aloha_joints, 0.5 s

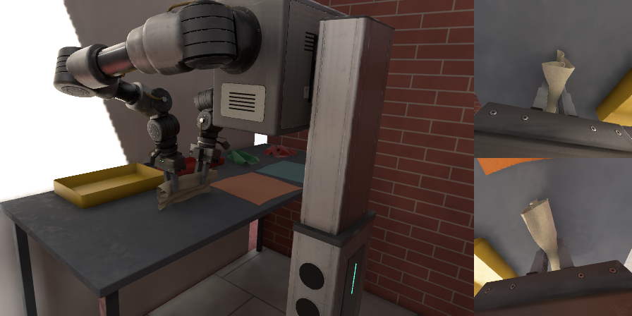R joints 80 16 -111 110 -60 -20 88, 419 -67 76, 5 19 -98, -100 -1 -5, 19. L joints 79 15 -110 109 -59 -20 88, 421 56 75, 5 -20 -98, 100 0 5, 19. Torso joints 804. Base. Camera -392 718 448, 62 -75 -25, -76 -64 4
[1.385, 0.266, -1.922, 1.897, -1.037, -0.347, 1.542, 0.17, 1.393, 0.286, -1.931, 1.917, -1.041, -0.348, 1.539, 0.17, 0.804, 0.000, 0.000, 0.000]

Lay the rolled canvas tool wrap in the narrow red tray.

[1.445, 0.265, -1.915, 1.947, -1.060, -0.309, 1.601, 0.09, 1.451, 0.286, -1.917, 1.968, -1.070, -0.312, 1.606, 0.09, 0.805, 0.000, 0.000, 0.000]
